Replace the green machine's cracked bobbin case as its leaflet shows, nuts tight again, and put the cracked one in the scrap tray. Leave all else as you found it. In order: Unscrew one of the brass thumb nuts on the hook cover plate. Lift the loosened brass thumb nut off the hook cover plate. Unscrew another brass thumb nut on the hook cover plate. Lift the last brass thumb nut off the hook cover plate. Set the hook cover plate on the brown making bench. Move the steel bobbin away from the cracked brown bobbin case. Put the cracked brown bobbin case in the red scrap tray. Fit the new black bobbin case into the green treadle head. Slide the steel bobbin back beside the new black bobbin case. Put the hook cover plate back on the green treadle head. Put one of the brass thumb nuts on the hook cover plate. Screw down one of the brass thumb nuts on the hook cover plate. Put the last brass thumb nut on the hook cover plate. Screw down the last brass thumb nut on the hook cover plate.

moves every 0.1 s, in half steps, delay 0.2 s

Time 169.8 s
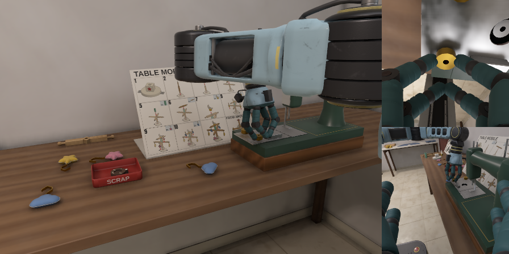C518 R659524446401507485486509599111t519434631i519566631m481566631r481434631e708551384 L551566435514597478584500554016t518517630i519484631m481494628r481505627e505507380

L485500496501630502500e530488525
L482500499500644500500
L481500501500650500500
L481500504500652500500
L483500507500652500500e506486505
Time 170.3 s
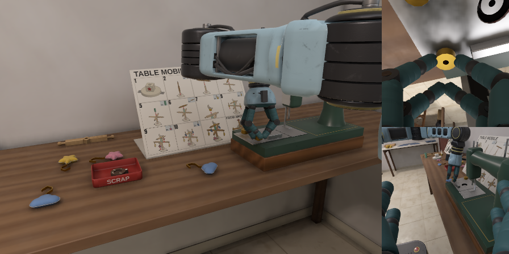C518 R659524446401507485486509599111t519434631i519566631m481566631r481434631e708551384 L548566434495597475598500479016t518517630i519484631m481494628r481505627e509506384

L485500511498652501500e499484498
L488500514500652503500e494478495
L491500514501652502500
L495500516500652500500
L499500516500650500500
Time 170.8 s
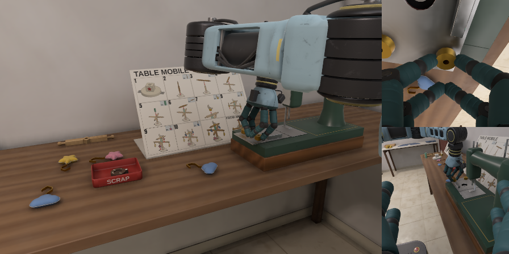C518 R659524446401507485486509599111t519434631i519566631m481566631r481434631e708551384 L545566437476597490540500408016t518517630i519484631m481494628r481505627e509502383

L502500516500650500500e470492475
L506500515501652502500e466490470
L509500513501652502500e464494467
L511500509501652502500e466496468
L513500508500650500500e464504464
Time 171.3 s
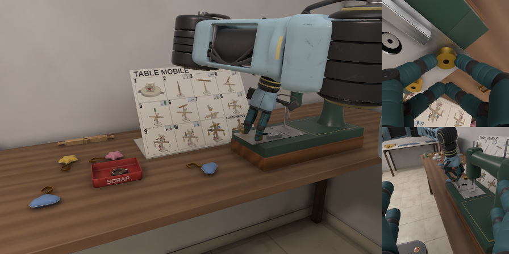C518 R659524446401507485486509599111t519434631i519566631m481566631r481434631e708551384 L545566441480597515440500420016t519517630i519484631m481494628r481505627e502501378

L515500504500650500500e468504466
L516500501500652500500
L515500497502652499500
L514500492502652499500
L512500489502652499500
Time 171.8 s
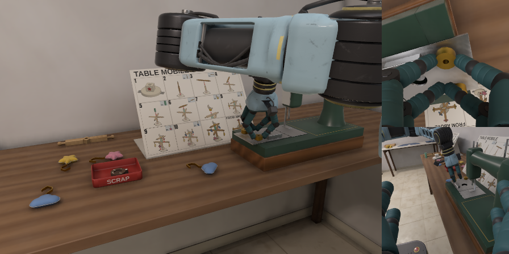C518 R659524446401507485486509599111t519434631i519566631m481566631r481434631e708551384 L549566442503597525401500512016t519517630i519484631m481494628r481505627e497502372

L511500487502652499500e500516503
L508500484502652499500e509512513
L505500484502650499500
L501500482499644498500t500491497i500516494m500506497r500494497
L499498486499606498500t500497499i500506498m500502499r500498499
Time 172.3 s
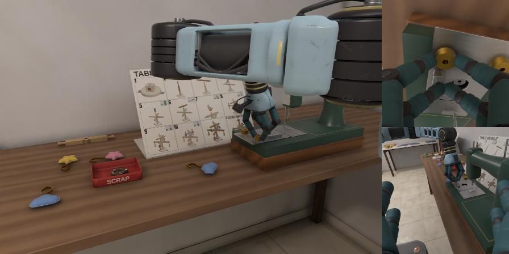C518 R659524446401507485486509599111t519434631i519566631m481566631r481434631e708551384 L552566440523597510460500592016t518516630i519483631m481494628r481505627e497505372

Lt500501500i500499500m500499500r500501500
L499496496t500503500i500497500m500497500r500503500
L499494498500500500500t500505500i500496500m500495500r500505500
L500494503500456500500t500507500i500496499m500490501r500511502e492488493
L499494508500410500500t500503500m500489502r500512503
